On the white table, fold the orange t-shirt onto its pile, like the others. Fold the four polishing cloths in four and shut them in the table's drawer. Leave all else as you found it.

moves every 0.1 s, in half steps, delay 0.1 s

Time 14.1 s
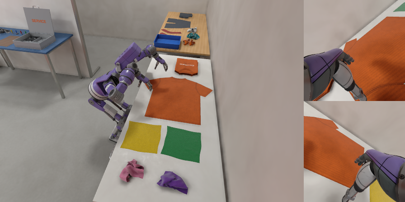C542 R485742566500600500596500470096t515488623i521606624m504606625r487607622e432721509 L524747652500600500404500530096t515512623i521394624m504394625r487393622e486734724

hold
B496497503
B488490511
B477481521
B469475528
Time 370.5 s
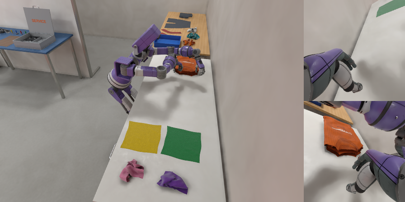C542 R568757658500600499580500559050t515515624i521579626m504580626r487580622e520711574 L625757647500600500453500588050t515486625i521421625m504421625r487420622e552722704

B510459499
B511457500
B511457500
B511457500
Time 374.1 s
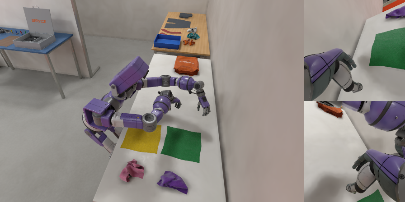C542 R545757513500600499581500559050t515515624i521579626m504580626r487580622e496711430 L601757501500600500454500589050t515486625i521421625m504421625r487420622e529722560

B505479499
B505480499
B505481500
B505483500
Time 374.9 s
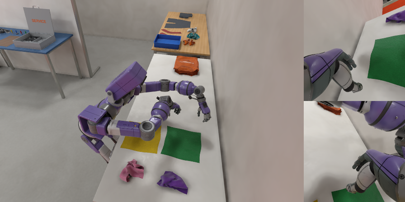C542 R542757498500600499581500558050t515515624i521579626m504580626r487580622e493711414 L598757486500600500454500589050t515486625i521421625m504421625r487420622e527722544

B503488500
B503490500
B502491500
B502493499
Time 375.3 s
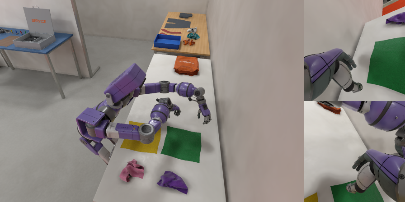C542 R541757493500600499581500558050t515515624i521579626m504580626r487580622e492711409 L598757481500600500454500589050t515486625i521421625m504421625r487420622e526722539

B501494499
B501495500
B501496500
hold
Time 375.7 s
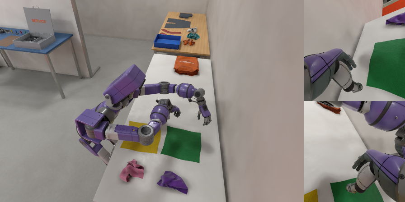C542 R541757491500600499581500558050t515515624i521579626m504580626r487580622e492711407 L597757478500600500454500589050t515486625i521421625m504421625r487420622e525722537

hold
hold
hold
hold
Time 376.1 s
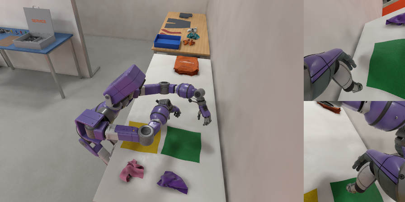C542 R541757491500600499581500558050t515515624i521579626m504580626r487580622e492711407 L597757478500600500454500589050t515486625i521421625m504421625r487420622e525722537

R499506498t500503500i500498500m500497500r500498500 L501508497500502500500t500498500i500502500m500502500r500502500
R497516499500498500500t500509500i500492500m500492500r500492500 L500516496t500492500i500508500m500508500r500508500
R496526500500494500500t500512500i500488500m500487500r500488500 L500526494500504500500t500488500i500512500m500512500r500512500
R494534500500494500500t500505499i500497499m500498499r500493500 L502532493500506500500t500495500i500505500m500505500r500506500
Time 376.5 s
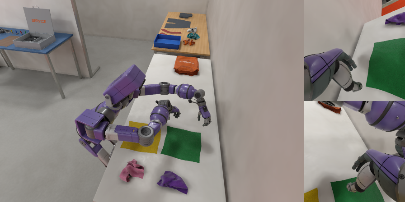C542 R540760491500600499580500560036t515522624i521572626m504573626r487573622e491712406 L597760477500600500456500590037t515480625i521428625m504428625r487427622e526723536

R494542500500492500500t501516496i500491498m500495498r500494500 L504540492500508500500t501490498i500504499m500502499r500505500
R494546500500492500500t500502500i500497500m500497500 L503546490500510500500t500499500i500501500m500502500
R496548500502492499500 L501548491500510500500t500496499i500502500m500502500r500503500
R496548500502492499500t499494502i500502501m500500501 L500548494500510500500t501485496i500509498m500506499
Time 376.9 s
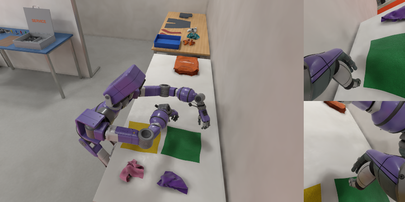C542 R539769490500600500577500564023t515529624i521566625m504568625r487567622e491718405 L598769476500600500462500592028t515474624i521431625m504431625r487432622e526727532

R496548500500492500500t501511497i500493498m500497498 L500548496500510500500t500499500i500501500m500501500
R497546499500492500500t500500501i500499500m500499500 L501548497500508500500t500497500i500501500m500501500r500501500
R499548498500494500500t500499500e494540502 L502548499502506499500t501490497i500506499m500504499
R502548499500496500500e491552503 L500546500500506500500t500501500i500499500m499500500
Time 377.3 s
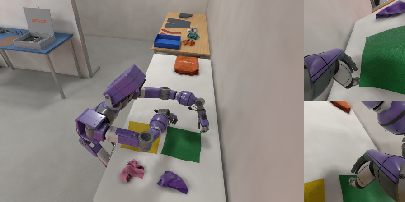C542 R539779490500600500573500568021t515530624i521564625m504566625r487567622e490724405 L598779475500600500468500595017t516467623i521435624m504434625r487433622e526731529

R500546500i500502500e491546503 L500544500500504500500t499506502i500498501m500500501
R500538500500498500500t500499500 L500538500500504500500t499511503m500498501
R500528500 L500528500
R500520500 L500520500
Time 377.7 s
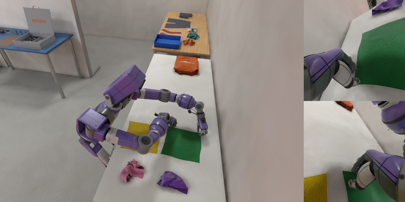C542 R539788490500600500572500570024t515527624i521566625m504566625r487567622e489732406 L598788475500600500470500596024t515472624i521433625m504434625r487433622e526734526

R500510500
L500504500
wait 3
R500502500 L500502500
R500504500 L500504500
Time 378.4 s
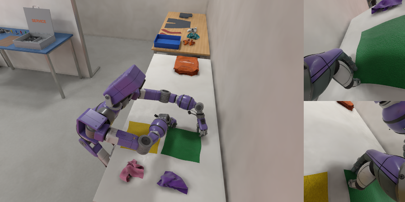C542 R539789490500600500572500570024t515527624i521566625m504566625r487567622e488732406 L598789475500600500470500595024t515473624i521433625m504434625r487433622e526735526

R500506500 L500506500
R500506500 L500506500
R500506500 L500506500
R500508500 L500506500
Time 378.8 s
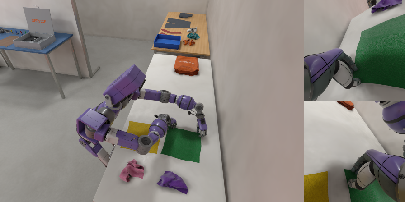C542 R539790490500600500572500570024t515527624i521566625m504566625r487567622e488733406 L598790475500600500470500595024t515473624i521433625m504434625r487433622e526735526

hold
L500508500
hold
Rt500501501i500500501
hold
Lt500499500
Rt500503500i500497500m500497500r500497500 Lt500496500i500502500m500502500r500503500
R497508499t500507500i500494500m500495500r500495500 L500508500t500494500i500505500m500504500r500506500
R497506497i500493500m500495500r500495500 L501508497m500504500
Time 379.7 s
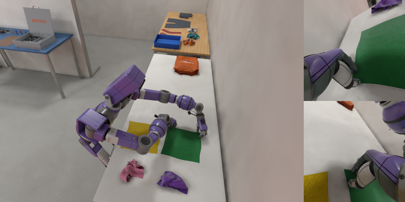C542 R539790490500600500572500570022t515528625i521565626m504565625r487566622e488733406 L598790475500600500470500595023t515472625i521434625m504435625r487435622e526735525

R496506495t501507500i500493500m500495500r500495500 L502508495t500494500i500505500m500505500r500506500
R495508493t501507499i500492499m500495500r500495500 L502508493t500494500i500505500m500505500r500506500
R495508493t500507499i500492499m500495500r500495500 L502508493t500499499i500505500m500505500r500506500
R493508494t500506500i500494499m500494500r500495500 L504508492i500505500m500505500r500506500
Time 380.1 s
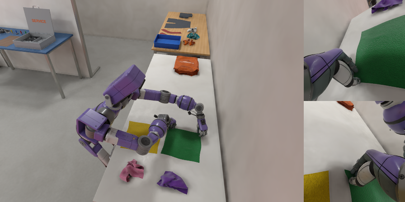C542 R538790490501600500572499569008t515536625i521559626m504559626r487559622e488733405 L598790474500600500470500595014t515470625i521441625m504441625r487442622e526735524

R493508494t500504500i500498499m500494500r500495500 L504508492i500505500m500505500r500506500
R492508495t500504500m500494500r500494500 L504506492i500505500m500505500r500506500
Rt500506500m500494500r500494500 Li500505500m500505500r500506500
Rm500494500r500494500 Lt498498500i500505500m500505500
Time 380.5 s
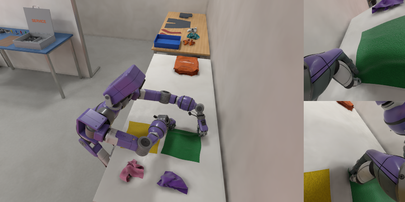C542 R537790489501600500572499570000t515541625i521557626m504553626r487553622e488733404 L598790472500600500470500595010t517472625i521447625m504447625r487449622e527735523

Rt501506500m500499499r500495500 Li500505499m500505500
Rt501509497i500494499m500496498 L501506502t499498500i500502500m499500500
R499510498t503524490i499485495m501491496 Lt500483496i499508497m500503498
Rt505535482i499478491m501487494 Lt502470489i498515493m501506496
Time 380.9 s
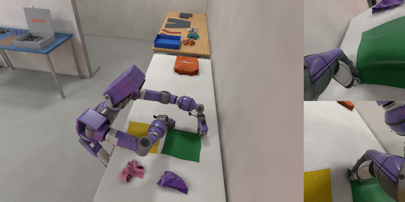C542 R537790489501600500572500570000t514545625i521555626m504551626r487547622e488733404 L598790472500600500470500595005t516471625i521451625m504451625r487453622e527735522

Rt506535481i499478490m501487494 Lt504462483i498520490m501510495
Rm501488493 Li498518490m501509496
hold
Lt505471485i497520489m502507497
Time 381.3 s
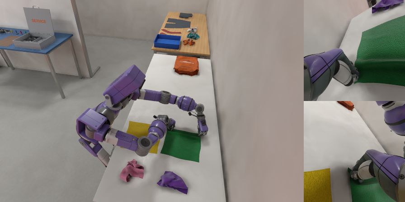C542 R537790488501600500572499570000t515549624i520555626m505548625r487547622e488733404 L598790472500600500470500595000t514459622i521454624m503457623r487453622e527735523

Ri499477489
hold
R499504498 L500500500t505471485
R497502497501500502500 L499498498
Rm502488494
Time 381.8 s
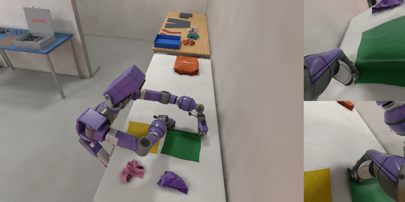C542 R537790488500600500572499570000t514550623i521554626m503548625r487547622e488733403 L598790472500600500470500595000t514458622i521453624m503457623r487453622e527735523

hold
R500500500 L500500500
Ri498477489
Rm502489494
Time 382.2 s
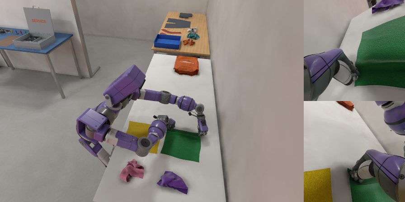C542 R537790488500600501572500570000t514551623i521554626m503547625r487547622e488733403 L598790472500600500470500595000t514458622i522453625m503457623r487453622e527735523

Rt506532482
hold
hold
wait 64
R503496501i497478489 L499496503t505472486i497520489
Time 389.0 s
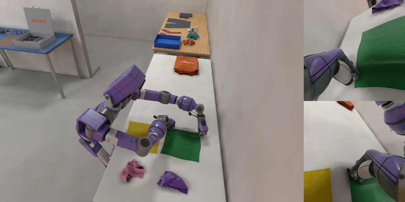C542 R537790488500600501572500570000t515551623i522554626m505547625r487547622e488733403 L598790472500600500470500595000t514458622i522453625m503457623r487453622e527735523

R506492504t503519490i498487493m500498497r500506501 L498492505t504482492i498508496m501500498r500494500
R508490504t501491500i500504498m499511500r499518502 L498488505t502504500i500491501m500484502r500487501
R508490504t500474501i500514500m499522500r500522500 L497488503t501520502i501481501m499474503r499478500
R508490504t501476502i500514500m500522501r500516499 L497488503t500523503i500479500m499478503r500484500
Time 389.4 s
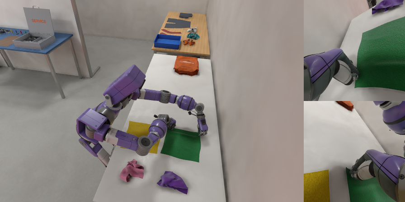C542 R538788489500600501572500570000t516546623i523559625m504555625r486562623e488732404 L598788473500600500470500595002t515461622i521445625m503444625r487441623e526734525

R506490504t499476502i498513501r501508498 L496490506t500518502m501486500r501491499
R503492503m500507500r501506499 Lm501493499r501493499
Ri499503500 Li500497500
Lr500496500
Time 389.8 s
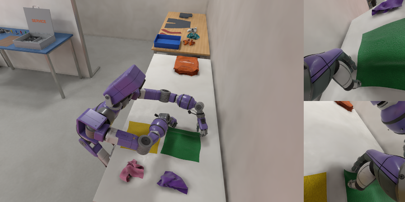C542 R539786490500600501572500570034t515523625i521572626m504572626r488572621e489731405 L597786474500600500470500595035t515479624i521428626m504428625r488428621e526734526

hold
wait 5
R503504497499498498500 L498502501499502498500
R504508492501496497500 L496506500497502499500
R503510490503494497500 L496508500497502499500
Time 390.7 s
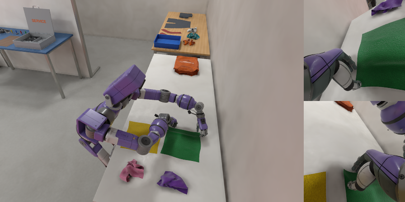C542 R539787489501600501571499571035t515522625i521572626m504572625r488573621e488731404 L597787474500600499471501596036t515479624i521428626m504428625r488427622e526735527

R503508490503494497500 L494508500497504499500
R505508490503496497500 L494508500497504499500
R504508492503496497500 L496508500497504499500
R502506495 L498506501
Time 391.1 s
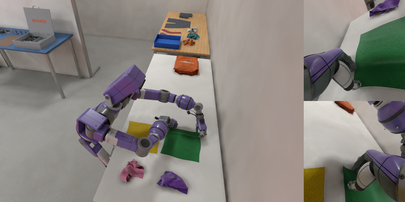C542 R540789487503600503568495573035t515522625i521572626m504572625r488573621e487733402 L596789473501600497474503596036t515479624i521428626m504428625r488427622e525736528

hold
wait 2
R500502500
R500504500 L500504500
R500506500 L499506498
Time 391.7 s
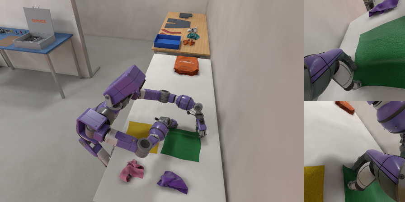C542 R540789487504600503568495573035t515522625i521572626m504572625r488573621e487733401 L596789473501600497474503597036t515479624i521428626m504428625r488427622e525736528

R500508500 L499508498
R500508500 L500508500t500499500
hold
Rt501499500
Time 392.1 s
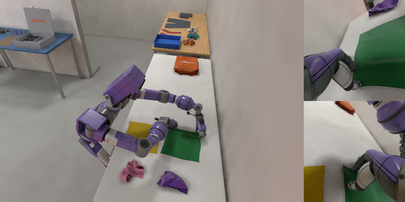C542 R540789487503600503568495573036t514522624i521572626m504572625r488573621e487733402 L596790473502600497474503597036t515479624i521428626m504428625r488427622e525737527

L500508500
L500508500498500501500
Rt502499500
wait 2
Lt500498500
L500510500500500500500
R500508500t502499500
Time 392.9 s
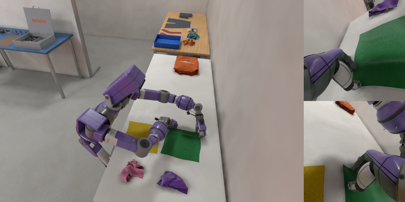C542 R540790487503600503568495573036t515521624i521572626m504572625r488573621e487733402 L596790473501600497474503596036t515479624i521428626m504428625r488427622e525737528

Lt501498501
L502508499
hold
L500510500
hold
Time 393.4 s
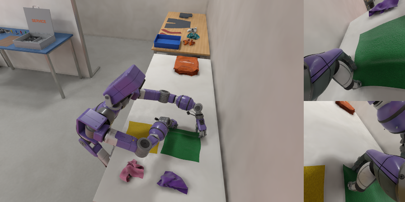C542 R540790487504600503568495573036t515521624i521572626m504572625r488573621e487733402 L596790473502600497474503596036t515479625i521428626m504428625r488427622e525736527

Lt500498499
Rt503499501
Lt500498499
R500510500498500501500 L500510500501500502500
R501510502
R501508502499500503500 L499508498503500501500
R500508500
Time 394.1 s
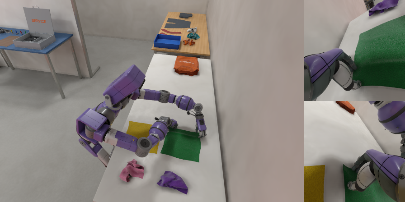C542 R540790487503600502568497574036t515521624i521572626m504572625r488573621e488733403 L596790473501600498473502596036t515479624i521428626m504428625r488427622e525736527

Rt503499501
L500508500
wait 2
Li500499500
R500510500498500501500 L500510500t501499500
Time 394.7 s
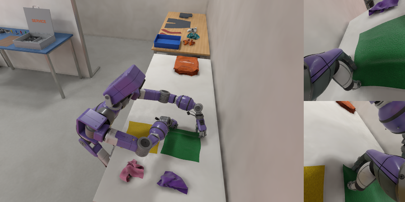C542 R540790487502600502568497574036t515521625i521572626m504572625r488573621e488732403 L596790473501600499473501596035t515478624i521428625m504428625r488427622e525736527

hold
R500508500
R500508500501500502500
Li501499500
